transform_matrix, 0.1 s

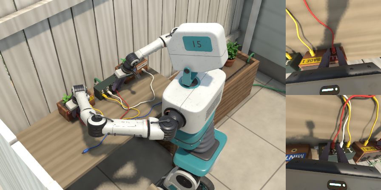R 579 -53 59, 37 20 -91, 20 93 29, 26. L 644 240 58, 32 -7 -94, 21 98 0, 26. Base. Camera -405 1078 1511, 40 -57 -71, -83 -55 -2
right matrix: -0.905 0.204 0.375 0.579 0.294 0.935 0.201 -0.053 -0.309 0.292 -0.905 0.059; gripper: 0.026
left matrix: -0.924 0.208 0.320 0.644 0.196 0.978 -0.070 0.240 -0.328 -0.002 -0.945 0.058; gripper: 0.026
base: 0.000 0.000 0.000

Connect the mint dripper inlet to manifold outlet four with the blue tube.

right matrix: -0.869 0.295 0.397 0.564 0.381 0.912 0.156 -0.059 -0.316 0.286 -0.905 0.083
left matrix: -0.933 0.132 0.335 0.635 0.126 0.991 -0.040 0.243 -0.337 0.005 -0.941 0.078
